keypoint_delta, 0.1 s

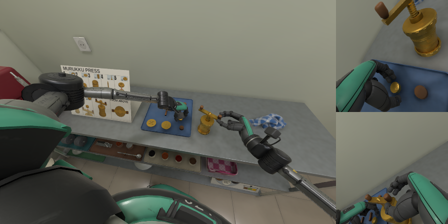R 229 411 310, -76 30 58, 61 -1 79, 25, tips 16 30 122, 23 70 125, 6 71 124, -10 40 64, -21 39 58. L 62 534 415, 0 100 1, -79 1 -61, 38, tips 15 -20 125, 24 -73 126, 6 -73 126, -10 -40 66, -21 -39 59. Base. Head 23 46. Camera 560, -2 76 65, 100 2 0

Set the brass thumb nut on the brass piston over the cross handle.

R500500500495500492507500508t499494502i501500500m500500501r500499502l500500501 L500500500504500503496500497t500496500i500504500m500503500r500500500l500499499 B500500500
